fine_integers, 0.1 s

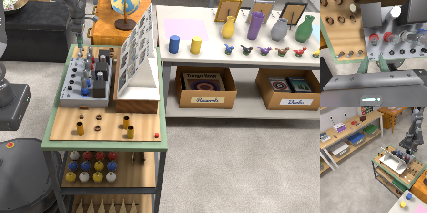R 414 283 173, 0 -1 -100, 2 -100 1, 30. Base. Camera 713 -1134 1068, 7 73 -68, 100 -3 7
41387,28254,17315,31328,242,-23,2976,0,0,0

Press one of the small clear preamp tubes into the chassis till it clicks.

40493,33827,15948,31408,246,-23,2976,1,-1,0
